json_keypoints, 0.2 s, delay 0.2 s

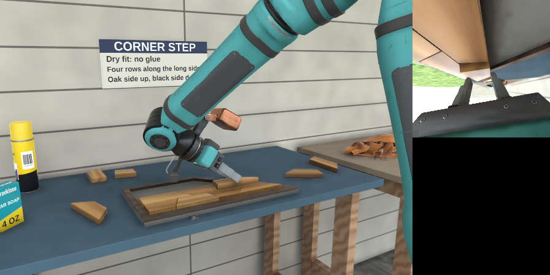R 515 265 47, 19 -76 -62, 94 33 -11, 42. Camera -312 429 325, 97 -12 -20, -12 -99 -1
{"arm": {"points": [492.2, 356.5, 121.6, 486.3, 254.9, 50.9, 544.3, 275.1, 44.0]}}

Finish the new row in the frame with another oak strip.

{"arm": {"points": [492.0, 357.4, 114.7, 491.6, 257.8, 43.4, 538.4, 274.1, 37.8]}}
